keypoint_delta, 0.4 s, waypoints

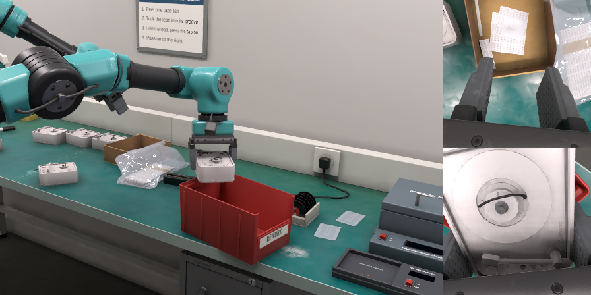R -9 401 1116, 3 99 -17, -99 0 -16, 84. L -325 379 1567, 40 87 30, 60 0 -80, 45. Camera 1324, 1 31 95, 100 -3 0

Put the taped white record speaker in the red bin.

R539500457493498541546500471 L500500500
